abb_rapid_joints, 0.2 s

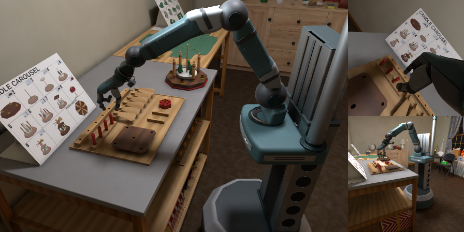R joints 0 25 94 23 0, 682 11 902, 2 0 -100, 100 0 2, 19, tips 15 23 124, 15 71 126, 6 43 74. Torso joints 474. Base. Camera 423 937 1486, 1 -83 -56, -100 -1 -1
MoveAbsJ [0.3,25.1,94.2,22.8,-0.1], vmax, fine, tool0;
g_MoveTo 18.9;
Set_thumb [15.2,22.9,124.4];
Set_index [14.9,70.5,125.6];
Set_middle [6.3,43.1,74.4];
Set_torso [474.3];
Set_base [0.0,0.0,0.0];

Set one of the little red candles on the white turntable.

MoveAbsJ [-3.2,30.6,86.6,24.5,0.1], vmax, fine, tool0;
Set_thumb [15.3,23.0,124.4];
Set_index [14.7,70.2,125.6];
Set_middle [6.3,43.3,74.7];
